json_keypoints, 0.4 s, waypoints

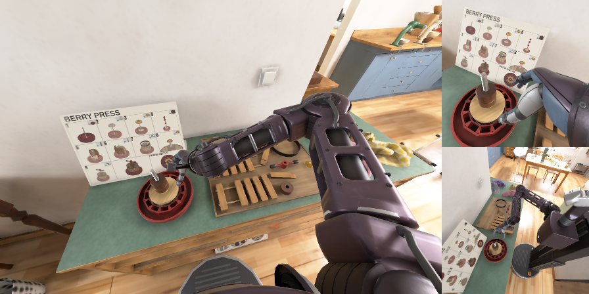R 419 73 973, -5 50 -87, 100 9 0, 68, tips 12 -1 105, 20 79 106, 6 79 106, -9 34 55, -18 33 50. Base. Camera 129 -16 1383, 67 -13 -74, -19 -98 0
{"arm": {"points": [425.2, 13.1, 1077.2, 375.8, 68.7, 973.3, 463.1, 77.0, 973.2], "thumb": [12.4, -1.1, 104.7], "index": [20.4, 79.3, 105.7], "middle": [5.5, 79.1, 105.7], "ring": [-8.5, 33.7, 55.5], "little": [-18.1, 32.5, 50.2]}, "base": [0.0, 0.0, 0.000]}

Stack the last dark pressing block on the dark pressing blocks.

{"arm": {"points": [401.1, -145.9, 1041.1, 337.5, -106.3, 937.6, 418.8, -74.5, 936.7], "thumb": [12.5, -1.0, 104.8], "index": [20.3, 79.4, 105.6], "middle": [5.5, 79.3, 105.7], "ring": [-8.6, 33.6, 55.4], "little": [-17.9, 33.0, 50.1]}, "base": [-0.1, -0.1, 0.000]}
